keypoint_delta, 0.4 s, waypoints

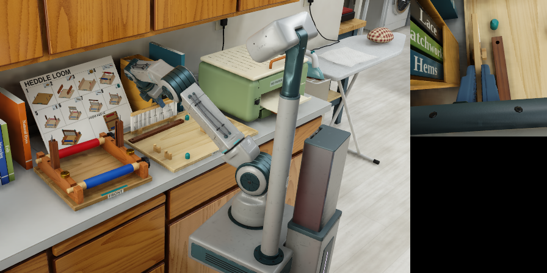R -140 913 1968, 40 81 42, 70 2 -71, 7. Base. Camera 1017, 2 47 88, 100 -5 0

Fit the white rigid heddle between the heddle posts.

R520458451502499498493500507 B500500500
